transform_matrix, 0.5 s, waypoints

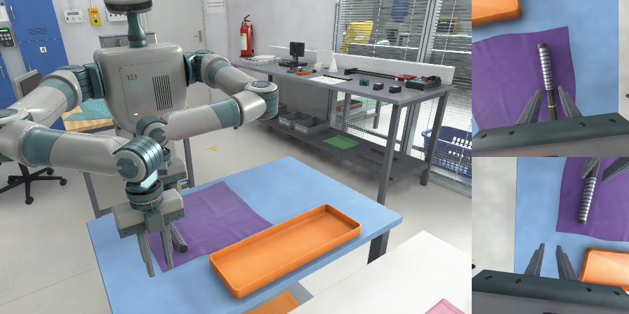R 734 -183 61, 0 0 -100, -1 100 0, 30. L 539 -107 36, 0 -1 -100, 1 -100 1, 42. Base. Camera 1284 -268 562, -80 42 -43, 48 88 -5
right matrix: -1.000 -0.012 -0.001 0.734 -0.012 1.000 -0.002 -0.183 0.001 -0.002 -1.000 0.061; gripper: 0.030
left matrix: 1.000 0.010 0.002 0.539 0.010 -1.000 -0.007 -0.107 0.002 0.007 -1.000 0.036; gripper: 0.042
base: 0.000 0.000 0.000

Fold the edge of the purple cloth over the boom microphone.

right matrix: -1.000 -0.011 -0.001 0.657 -0.011 1.000 0.003 -0.169 0.001 0.003 -1.000 0.039
left matrix: 1.000 0.008 0.003 0.446 0.008 -1.000 -0.006 -0.162 0.003 0.006 -1.000 0.042; gripper: 0.032
